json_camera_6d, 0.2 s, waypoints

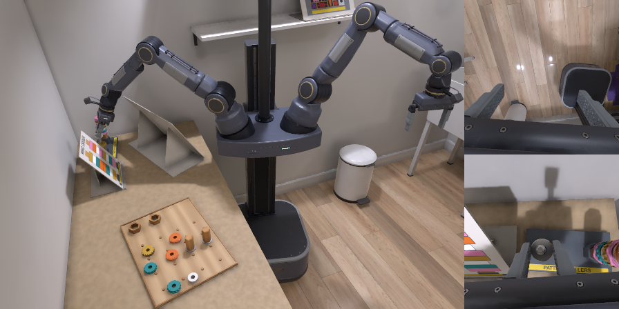R -642 -104 1580, -41 84 35, -38 -51 77, 32. L 675 -100 1150, 5 82 57, -100 9 -4, 110. Base. Camera 1730, -5 -82 -57
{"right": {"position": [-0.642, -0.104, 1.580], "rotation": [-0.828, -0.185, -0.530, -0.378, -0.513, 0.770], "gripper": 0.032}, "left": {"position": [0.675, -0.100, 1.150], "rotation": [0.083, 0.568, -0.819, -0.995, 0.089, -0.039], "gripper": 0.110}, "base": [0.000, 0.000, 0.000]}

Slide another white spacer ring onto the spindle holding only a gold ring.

{"right": {"position": [-0.640, -0.080, 1.596], "rotation": [-0.828, -0.186, -0.530, -0.377, -0.514, 0.770], "gripper": 0.000}, "left": {"position": [0.675, -0.100, 1.150], "rotation": [0.083, 0.567, -0.819, -0.995, 0.088, -0.039], "gripper": 0.110}, "base": [0.000, 0.000, 0.001]}
